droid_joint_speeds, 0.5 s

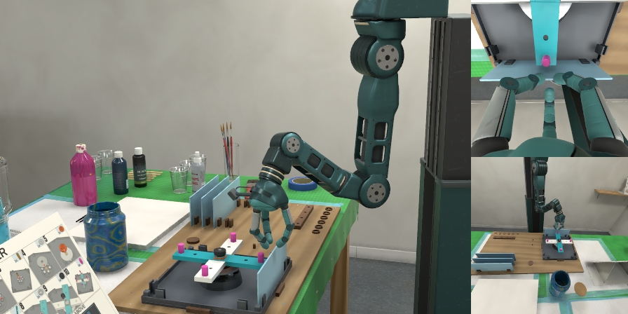R joints -19 -4 132 17 -93 161, 347 127 147, -4 0 -100, -71 -70 3, 20, tips 0 -17 152, 15 8 151, -18 10 152. Torso joints 713. Base. Camera 333 1608 753, 6 -97 -25, -100 -6 -3

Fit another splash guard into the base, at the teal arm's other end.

[0.81, 0.11, 0.22, 0.36, -0.45, -0.30, 0.86, 0.000, 0.000, 0.000, 0.000, 0.000, 0.000, 0.003, -0.001, 0.002, 0.000, 0.000, 0.000, 0.000]
